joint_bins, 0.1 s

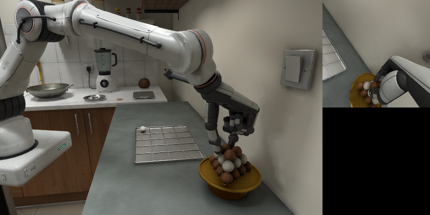R joints 11 40 67 19 58 -83, 816 -43 129, 5 -4 -100, 79 61 1, 13, tips 21 42 177, 22 90 178, 10 63 92, -14 60 82, -31 58 74. Torso joints 533. Base. Camera 727 -586 397, -16 94 -29, 99 16 -2

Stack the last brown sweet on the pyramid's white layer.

128 128 128 128 128 128 27 128 127 128 128 129 128 128 128 128 128 128 128 128 128 128 128 128 128 128
